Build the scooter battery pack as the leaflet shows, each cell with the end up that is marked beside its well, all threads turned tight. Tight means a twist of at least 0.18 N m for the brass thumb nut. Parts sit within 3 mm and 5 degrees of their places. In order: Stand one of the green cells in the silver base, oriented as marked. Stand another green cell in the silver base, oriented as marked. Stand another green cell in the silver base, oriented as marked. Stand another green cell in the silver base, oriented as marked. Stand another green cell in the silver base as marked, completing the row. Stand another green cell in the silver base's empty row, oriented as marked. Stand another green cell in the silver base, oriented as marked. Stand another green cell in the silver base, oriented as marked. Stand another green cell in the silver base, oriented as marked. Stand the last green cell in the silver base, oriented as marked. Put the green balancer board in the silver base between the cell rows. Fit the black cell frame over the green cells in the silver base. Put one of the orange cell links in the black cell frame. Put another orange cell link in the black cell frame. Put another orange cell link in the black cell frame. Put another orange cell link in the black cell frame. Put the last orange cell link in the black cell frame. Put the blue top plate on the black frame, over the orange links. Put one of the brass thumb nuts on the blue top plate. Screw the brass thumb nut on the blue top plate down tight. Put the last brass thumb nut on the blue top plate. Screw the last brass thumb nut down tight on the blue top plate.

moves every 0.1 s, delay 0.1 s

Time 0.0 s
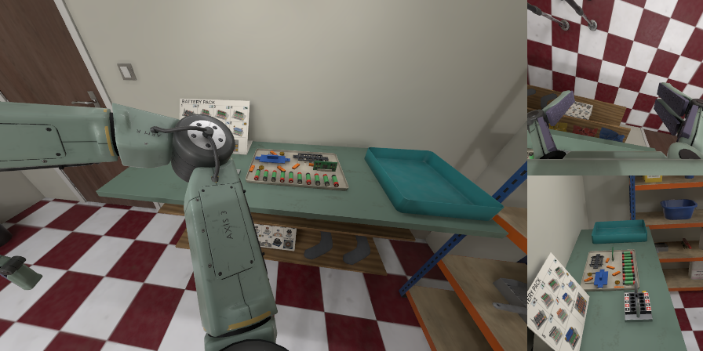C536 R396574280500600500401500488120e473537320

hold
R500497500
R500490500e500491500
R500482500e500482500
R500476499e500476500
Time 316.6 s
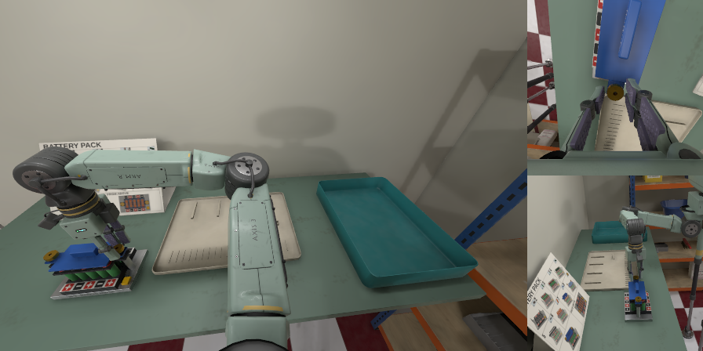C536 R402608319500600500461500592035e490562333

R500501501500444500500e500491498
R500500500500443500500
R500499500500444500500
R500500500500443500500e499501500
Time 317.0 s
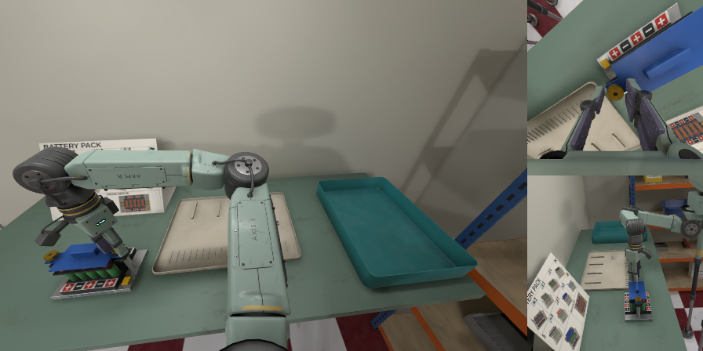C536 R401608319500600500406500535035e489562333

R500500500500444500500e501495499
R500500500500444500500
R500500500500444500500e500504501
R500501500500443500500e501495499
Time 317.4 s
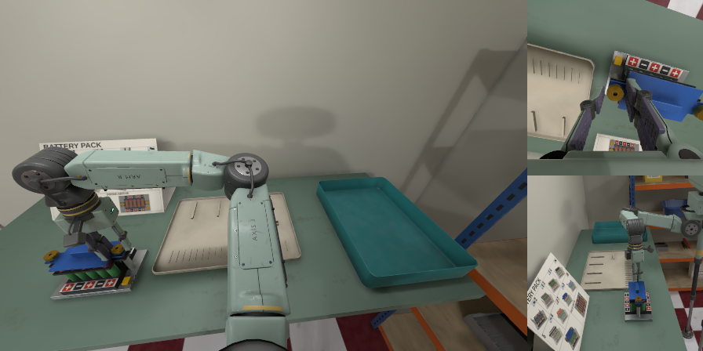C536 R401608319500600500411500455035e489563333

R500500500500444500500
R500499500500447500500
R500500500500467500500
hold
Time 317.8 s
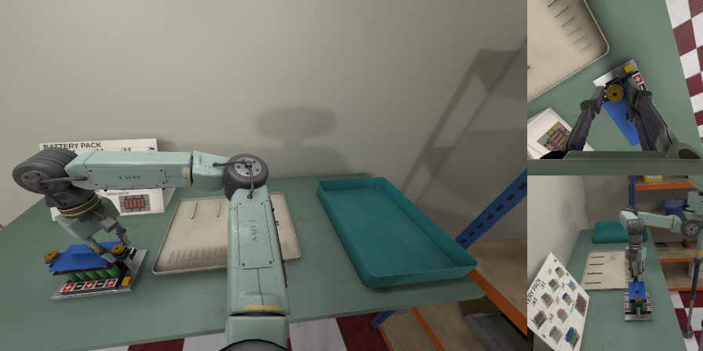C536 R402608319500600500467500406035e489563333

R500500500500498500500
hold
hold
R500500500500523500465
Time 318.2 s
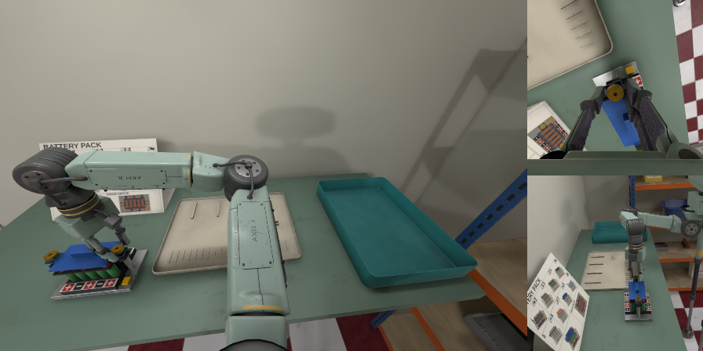C536 R402608319500600500471500404035e489564333

R500500500500546500500
R500500500500556500500
R500500500500557500500
R500500500500556500500
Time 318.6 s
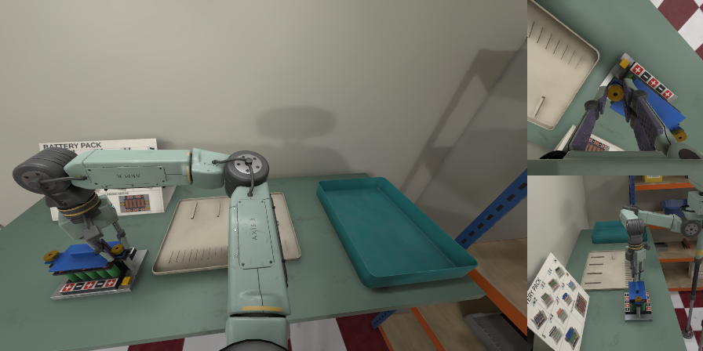C536 R402609319500600500421500439025e490561333

R500500500500557500500
R500500500500557500500
R500500500500557500500
R500500500500556500500
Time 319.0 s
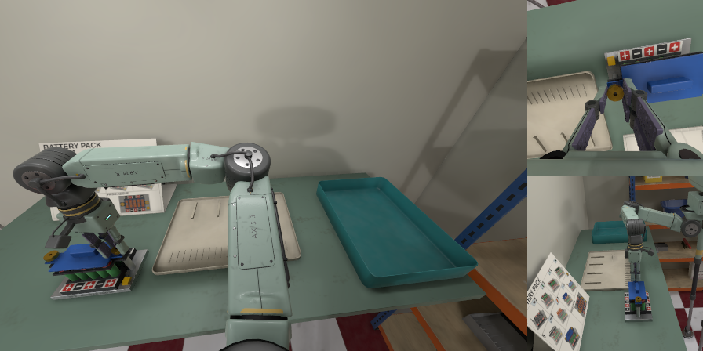C536 R401609319500600500401500515025e491555331

R500500500500557500500e501494498
R500500500500557500500e500497499
R500500500500556500500e500495498
R500500500500556499500e499501500
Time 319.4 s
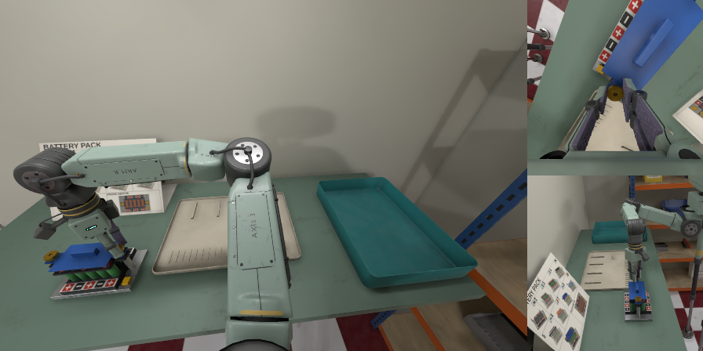C536 R401609319500600500445500583025e491552330

R500500500500556499500
R501500500500557500500e500500500
R501500500500557500500e501503501
R501500500500557500500
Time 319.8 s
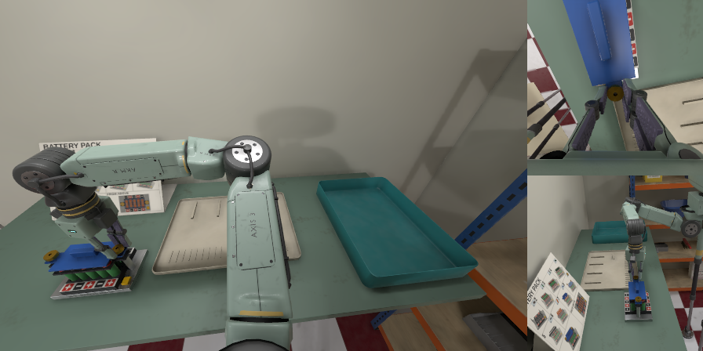C536 R401608319500600500522500597024e491551330

R501500500500555500500e500502501
R501500500500557500500
R501500500500557499500e499498499
R501500500500556499500e499503501
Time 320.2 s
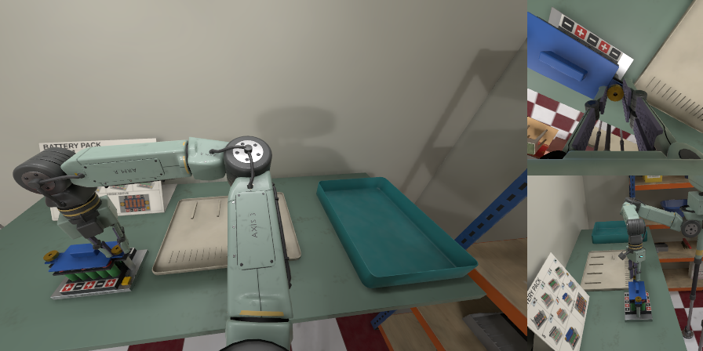C536 R401609319499600500586501551024e492551330

R501500500500556500500
R501500500500556500500e500505502
R501500499500556500500
R501500499499557500500e500495498
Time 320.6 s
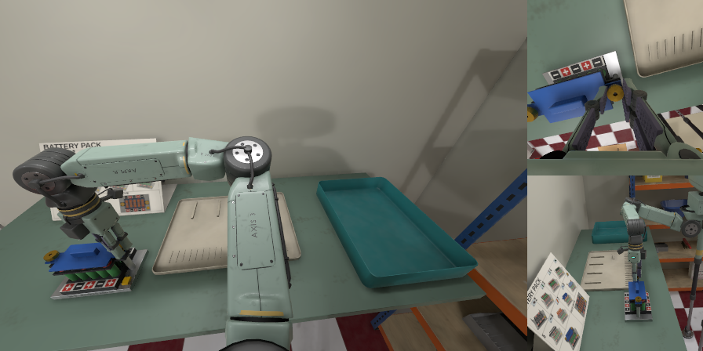C536 R401609320500600501596501472024e491551330

R501500499499553500500
R500500499500533500500
R500500499500513500500
hold
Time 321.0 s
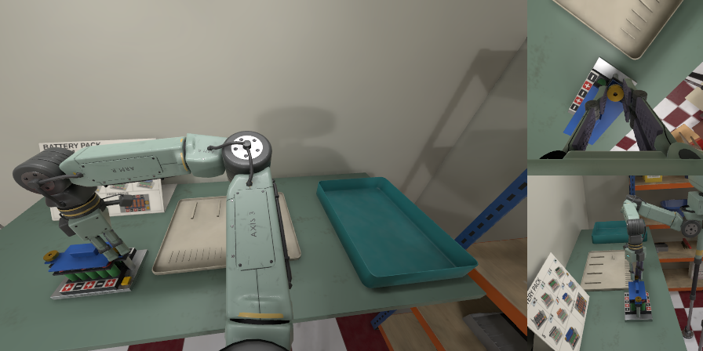C536 R401609319500600500563501423024e492548329

hold
R500500499500477500510
R500500499500454500500
R500500499500444500500
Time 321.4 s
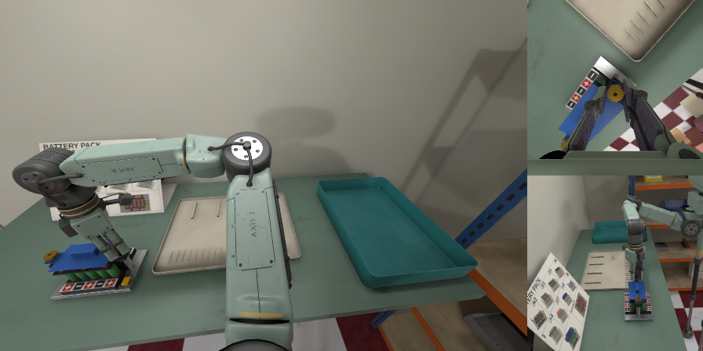C536 R402609319500600500577501436028e492548329

R500500500500443500500e497518506
R500501500500444499500
R500501501500443500500
R500500500500443500500
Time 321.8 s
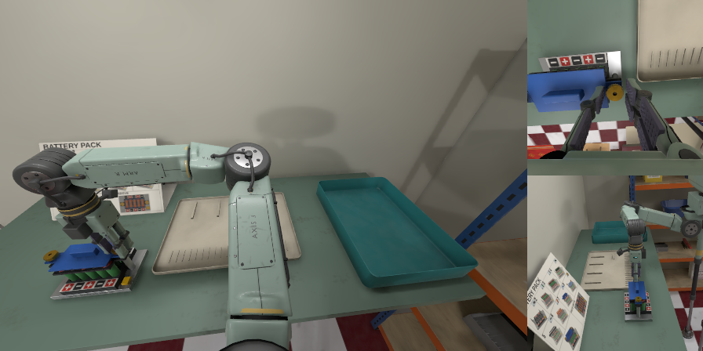C536 R402609319500600500599500513035e491555331

R500500500500444500500
R500500500500443500500
R500500500500445500500e496514503
R500500500500444500500
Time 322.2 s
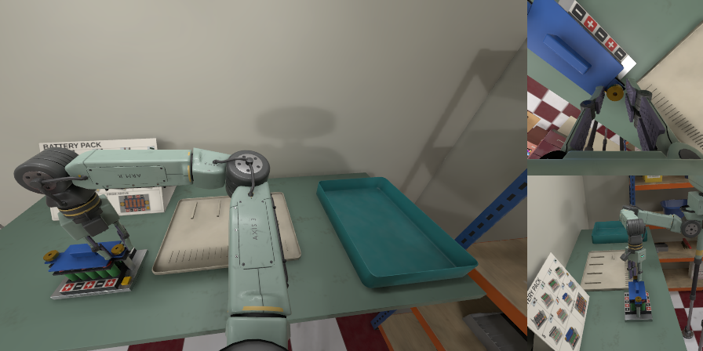C536 R402609319500600500558500581035e490561333

R500500500500444500500e501499500
R500500500500443500500
R500500500500444500500
R499500500500443500500e500500500
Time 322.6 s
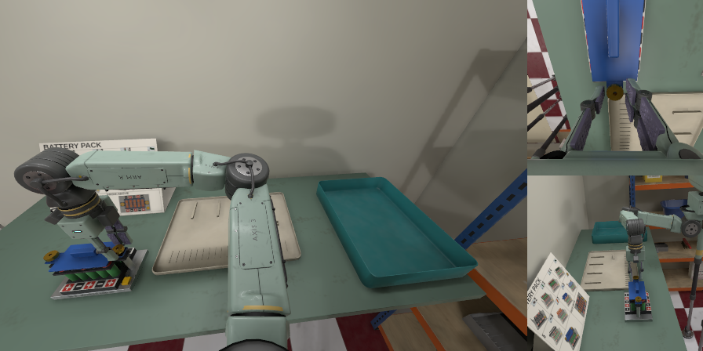C536 R402609319500600500481500598035e490563333

R500500500500444500500e500492498
R501500500500445500500
R500500500500444500500
R500500500500445500500e501498500
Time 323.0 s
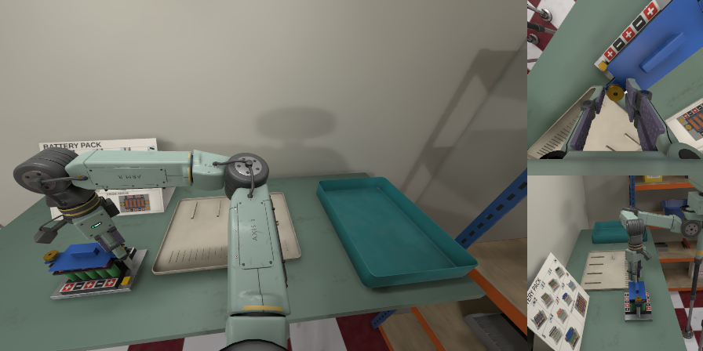C536 R402609319500600500416500554035e489562333

R500500500500444500500e501494499
R500500500500444500500
R500500500500443500500e499505501
R500500500500444500500e501496499
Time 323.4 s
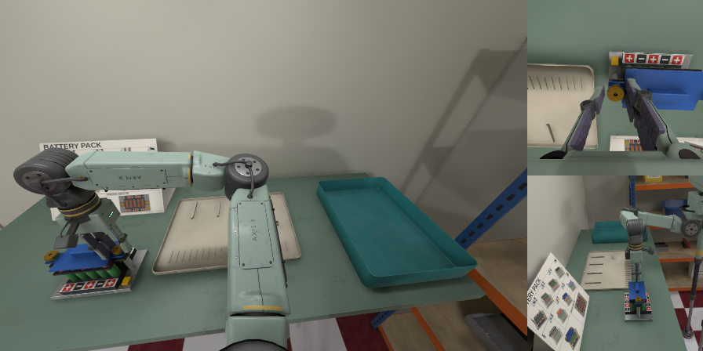C536 R402609319500600500403500476035e489563333

R500500500500444500500
R500500500500444500500
R500500500500447500500
R500500500500465500500
